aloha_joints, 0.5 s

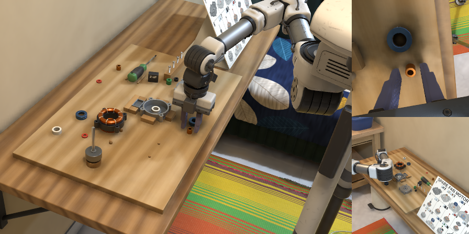R joints 56 101 -96 141 -88 78 -21, 539 72 43, 0 0 -100, -96 -26 0, 30. Torso joints 617. Base. Camera -33 1008 898, 44 -66 -60, -79 -61 9
[0.977, 1.760, -1.675, 2.458, -1.530, 1.363, -0.371, 0.27, 0.617, 0.000, 0.000, 0.000]

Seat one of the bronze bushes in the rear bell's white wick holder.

[0.978, 1.759, -1.677, 2.460, -1.533, 1.362, -0.370, 0.00, 0.617, 0.000, 0.000, 0.000]
